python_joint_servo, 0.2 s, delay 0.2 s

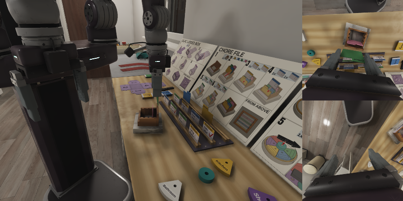R joints -11 7 25 126 0 23 11, 322 -137 979, 0 0 -100, 0 100 0, 94. L joints -4 14 34 116 -2 15 47, 349 172 923, 1 1 -100, -65 76 0, 70. Torso joints 741. Base. Camera 665 -261 1140, -55 71 -44, 79 62 0
right.servo_j([-0.196, 0.120, 0.429, 2.202, 0.000, 0.393, 0.196])
right.gripper.move(0.094)
left.servo_j([-0.067, 0.252, 0.589, 2.032, -0.043, 0.259, 0.820])
left.gripper.move(0.070)
torso.move(0.741)
base.move(0.000, 0.000, 0.000)

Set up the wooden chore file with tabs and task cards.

right.servo_j([-0.195, 0.120, 0.429, 2.202, 0.000, 0.391, 0.195])
left.servo_j([-0.121, 0.277, 0.672, 2.073, -0.039, 0.124, 0.822])
left.gripper.move(0.064)
